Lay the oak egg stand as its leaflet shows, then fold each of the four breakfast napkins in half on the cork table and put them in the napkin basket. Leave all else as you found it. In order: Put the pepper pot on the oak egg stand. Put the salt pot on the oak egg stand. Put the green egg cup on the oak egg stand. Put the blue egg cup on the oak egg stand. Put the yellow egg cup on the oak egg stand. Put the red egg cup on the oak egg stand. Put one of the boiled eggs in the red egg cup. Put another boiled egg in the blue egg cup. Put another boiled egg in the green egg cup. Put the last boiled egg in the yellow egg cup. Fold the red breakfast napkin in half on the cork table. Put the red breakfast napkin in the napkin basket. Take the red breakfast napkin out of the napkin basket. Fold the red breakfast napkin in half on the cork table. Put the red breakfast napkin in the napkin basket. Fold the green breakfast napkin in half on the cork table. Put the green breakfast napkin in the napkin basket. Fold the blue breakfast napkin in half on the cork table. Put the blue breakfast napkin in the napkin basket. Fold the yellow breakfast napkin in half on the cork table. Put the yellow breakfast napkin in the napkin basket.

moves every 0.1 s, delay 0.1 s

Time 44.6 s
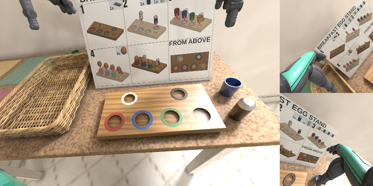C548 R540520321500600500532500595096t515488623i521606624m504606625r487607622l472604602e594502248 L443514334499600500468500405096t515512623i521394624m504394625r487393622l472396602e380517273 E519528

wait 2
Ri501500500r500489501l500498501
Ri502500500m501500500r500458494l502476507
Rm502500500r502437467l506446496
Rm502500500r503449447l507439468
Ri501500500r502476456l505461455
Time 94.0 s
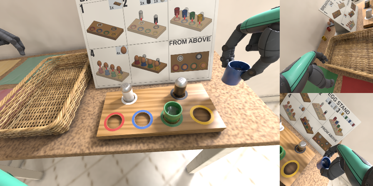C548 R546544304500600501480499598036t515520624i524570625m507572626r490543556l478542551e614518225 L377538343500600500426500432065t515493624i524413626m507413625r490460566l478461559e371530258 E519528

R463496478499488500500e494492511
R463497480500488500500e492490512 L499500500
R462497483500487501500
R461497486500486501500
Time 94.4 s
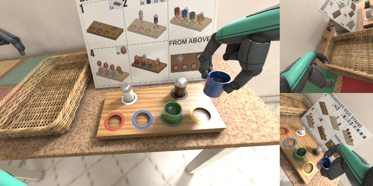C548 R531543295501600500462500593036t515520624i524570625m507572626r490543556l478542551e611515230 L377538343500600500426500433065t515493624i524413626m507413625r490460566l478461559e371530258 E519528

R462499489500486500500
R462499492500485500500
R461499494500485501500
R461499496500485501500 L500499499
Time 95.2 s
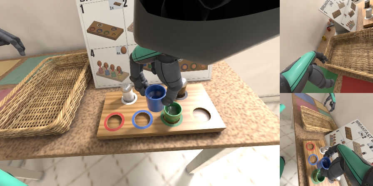C548 R500543289501600500428500570036t515520624i524570625m507572626r490543556l478542551e596512251 L377538343500600500426500432065t515493624i524413626m507413625r490460566l478461559e371530258 E519528

R484518498500494500500
R492524499
R498522500
R500516499
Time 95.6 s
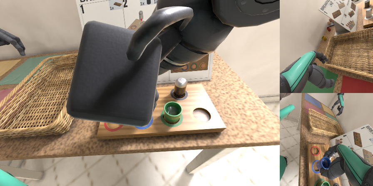C548 R490549288501600500420501560036t516520624i524570625m507571626r490543556l478542551e592515256 L377538343500600500426500432065t515493624i524413626m507413625r490460566l478461559e371530258 E519528

R501509499
hold
hold
hold
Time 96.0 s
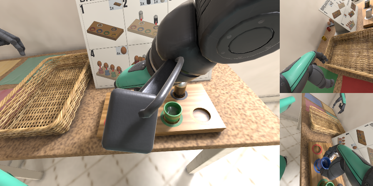C548 R490555288500600500420500561036t516520624i524570625m507571626r490543556l478542551e592517256 L377538343500600500426500432065t515493624i524413626m507413625r490460566l478461559e371530258 E519528

R500500500
R500501501
R500503501
R501505501
R501506501
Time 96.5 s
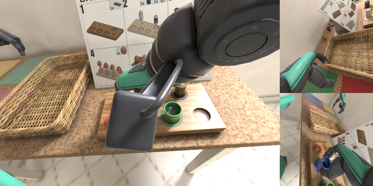C548 R490556289500600500420500561036t516520624i524570625m507571626r490543556l478542551e592517256 L377538343500600500426500432065t515493624i524413626m507413625r490460566l478461559e371530258 E519528

R501506501t500513498
R500505500
R500505500
R500504500
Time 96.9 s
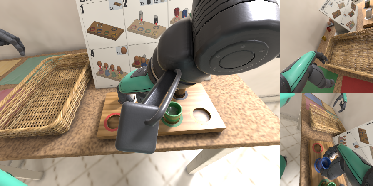C548 R490559289500600500420500561036t516520624i524570625m507572626r490543556l478542551e592519256 L377538343500600500426500432065t515493624i524413626m507413625r490460566l478461559e371530258 E519528

hold
R500502501
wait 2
R500501500t500510498i499496499m500496498
R500500500t500503500i500499500m500498500
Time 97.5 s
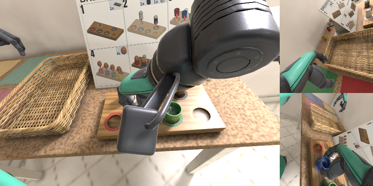C548 R490559289500600500420500561036t516520624i524570625m507571625r490543556l478542551e592519256 L377538343500600500426500432065t515493624i524413626m507413625r490460566l478461559e371530258 E519528

Rt500499500i500501500m500501500
Rt500499500i500501500m500501500
Rt500498500i500502500m500502500
Rt500498500i500503500m500503500
Rt500495500i500507500m500506500r500499501l500499501
Rt500490500i500512500m500511500r500499502l500500503
Rt499492500i500511500m500510500r500499505l500499504
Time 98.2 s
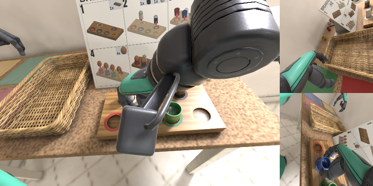C548 R490559289500600500420500561044t516516625i524574626m507575625r490543556l478542551e592519256 L377538343500600500426500432065t515493624i524413626m507413625r490460566l478461559e371530258 E519528

Rr500499504l501498506
Rr500499506
R500496499r500499505l500499502
R500489499r500499505l500500502
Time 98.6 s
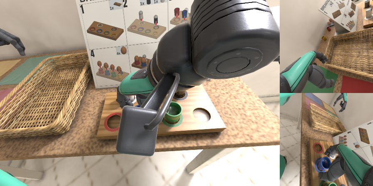C548 R490559289500600500420500561062t515508625i524585626m507585625r490541561l478540557e592519256 L377538343500600500426500432065t515493624i524413626m507413625r490460566l478461559e371530258 E519528

R501480500r500500502
R502471500r500500501
R506468501500502500500
R515474501500505500500l501499501e509488489
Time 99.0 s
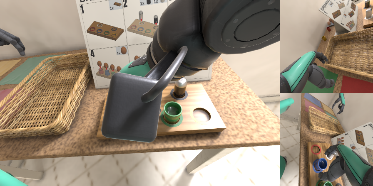C548 R491551289500600500420500561063t515508625i524585626m507585625r490540566l478540559e592516256 L377538343500600500426500432065t515493624i524413626m507413625r490460566l478461559e371530258 E519528

R525483501500509500500e516492483
R532490502500513500500e521497479
R537495503500515500500e522499476
R541497503500515500500e523500472
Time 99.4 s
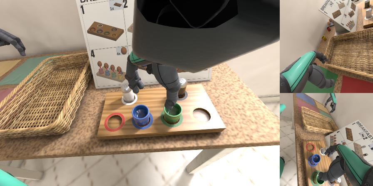C548 R500543290500600500429500570063t515508625i524585626m507585625r490540566l479539560e598513249 L377538343500600500426500433065t515493624i524413626m507413625r490460566l478461559e371530258 E519528

R545497504499515500500
R547495504499515499500
R547495504500515499500
R545493505500515499500
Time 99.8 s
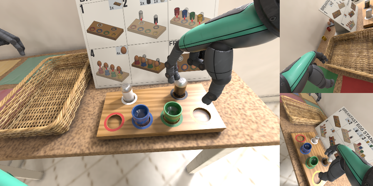C548 R519542291499600500447500585063t515508625i524585626m507585625r490540566l479539560e608514236 L377538343500600500426500432065t515493624i524413626m507413625r490460566l478461559e371530258 E519528

R542492505500515500500
R538492505500515500500
R538492506499515499500
R541490507499515499500e507498481
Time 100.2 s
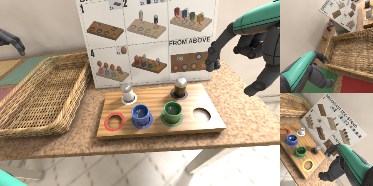C548 R536539293499600500465499594063t515508625i524585626m507585625r490540566l479539560e614516224 L377538343500600500426500432065t515493624i524413626m507413625r490460566l478461559e371530258 E519528

R545489507500515499500
R547488506500516499500
R547489507500516499500
R546488508500515500500
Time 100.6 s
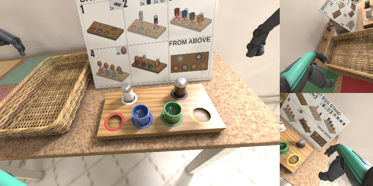C548 R554535295500600500487500599063t515508625i524585626m507585625r490540566l479539560e616517216 L377538343500600500426500432065t515493624i524413626m507413625r490460566l478461559e371530258 E519528

R544489507500514500500
R539490505500513499500
R532492504500510499500
R524494504500508499500
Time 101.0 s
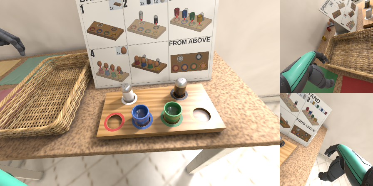C548 R576530298499600500512500599063t515508625i524585626m507585625r490540566l479539560e617518211 L377538343500600500426500432065t515493624i524413626m507413625r490460566l478461559e371530258 E519528

R516496503500505499500
R507498501
hold
hold
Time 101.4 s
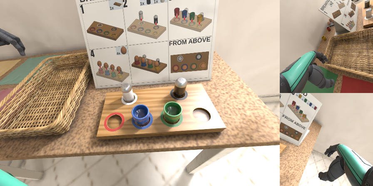C548 R583528299500600500519500598063t515508625i524585626m507585625r490540566l479539560e617518210 L377538343500600500426500432065t515493624i524413626m507413625r490460566l478461559e371530258 E519528

hold
B499503494
B497510480
B496519464
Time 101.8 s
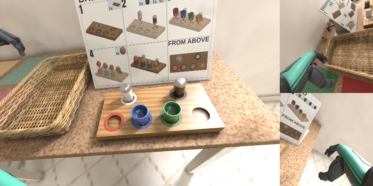C548 R583528299500600500519500598063t515508625i524585626m507585625r490540566l479539560e617518211 L377538343500600500426500432065t515493624i524413626m507413625r490460566l478461559e371530257 E519528

B495526451
B494532440
B493535433
B493536431
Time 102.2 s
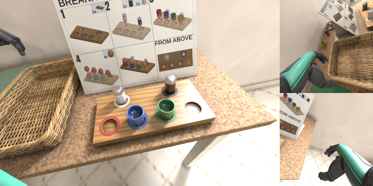C548 R583528299500600500519500598063t515508625i524585626m507585625r490540566l479539560e619518214 L377538343500600500426500432065t515493624i524413626m507413625r490460566l478461559e371530255 E519528

B493534434
B493531441
B494525451
B496518465
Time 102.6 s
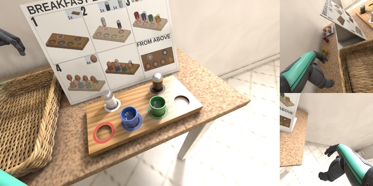C548 R583528299500600500519500598063t515508625i524585626m507585625r490540566l479539560e618518210 L377538343500600500426500433065t515493624i524413626m507413625r490460566l478461559e371530258 E519528

B498510481
hold
hold
hold
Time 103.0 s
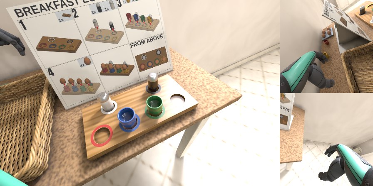C548 R583528299500600500519500598063t515508625i524585626m507585625r490540566l479539560e618518210 L377538343500600500426500432065t515493624i524413626m507413625r490460566l478461559e371530258 E519528

hold
hold
hold
hold
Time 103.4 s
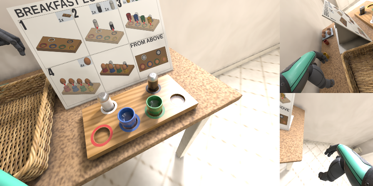C548 R583528299500600500519500598063t515508625i524585626m507585625r490540566l479539560e618518210 L377538343500600500426500432065t515493624i524413626m507413625r490460566l478461559e371530258 E519528

L503502505500501500500t500502500i500498500m500498500
L506504511
L509507518500502500500
L511509523500503500500
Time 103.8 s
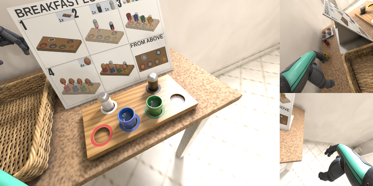C548 R583528299500600500519500598063t515508625i524585626m507585625r490540566l479539560e618518210 L379539346500600500425500433068t515495625i524412626m507412625r490460566l478461559e372529259 E519528

L514511527500504500500
L516513530501504500500
L517513531501504500500
L517513531500504500500
